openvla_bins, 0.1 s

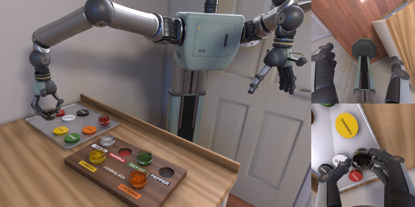R -477 35 938, -5 92 39, -89 13 -44, 48, tips 0 -35 145, 23 22 147, 0 31 146, -23 20 147. L 410 -53 756, -5 92 40, -97 5 -23, 126, tips 0 76 145, 23 -74 147, 0 -74 147, -23 -74 147. Base. Camera 502, 5 -92 -39

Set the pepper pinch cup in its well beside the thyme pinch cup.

142 124 119 128 128 128 68 128 128 128 128 128 128 128 128 128 128 128 128 128 128 128 128 128 128 255 128 128 128 128 128 128 128 128 128 128 128 128 128 128 128
